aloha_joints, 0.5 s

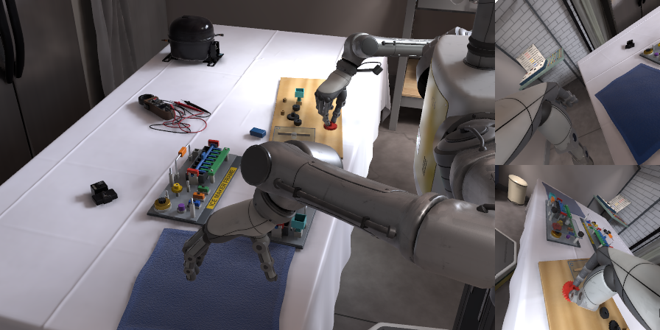R joints -43 63 34 132 93 -63 -37, 311 -502 73, 0 -1 -100, 71 71 0, 2, tips 16 38 134, 17 62 135, 7 49 68, -11 46 61. L joints 68 109 -62 131 -99 55 -131, 453 358 257, 0 0 -100, -100 0 0, 104, tips 9 10 133, 25 -112 135, 6 -113 135, -11 -113 131. Torso joints 660. Base. Camera 327 1006 875, 13 -83 -54, -99 -15 -1
[1.183, 1.911, -1.087, 2.287, -1.736, 0.966, -2.292, 1.00, 0.009, 0.010, 0.133, 0.025, -0.112, 0.135, 0.006, -0.113, 0.135, -0.011, -0.113, 0.131, -0.754, 1.100, 0.599, 2.299, 1.629, -1.104, -0.641, 0.01, 0.016, 0.038, 0.134, 0.017, 0.062, 0.135, 0.007, 0.049, 0.068, -0.011, 0.046, 0.061, 0.660, 0.000, 0.000, 0.000]

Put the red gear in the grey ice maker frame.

[1.183, 1.911, -1.087, 2.287, -1.736, 0.966, -2.292, 1.00, 0.009, 0.010, 0.133, 0.025, -0.112, 0.135, 0.006, -0.113, 0.135, -0.011, -0.113, 0.131, -0.439, 1.315, 0.330, 2.430, 1.400, -1.015, -0.066, 0.00, 0.017, 0.053, 0.129, 0.019, 0.047, 0.130, 0.007, 0.048, 0.068, -0.011, 0.046, 0.061, 0.660, 0.000, 0.000, 0.000]
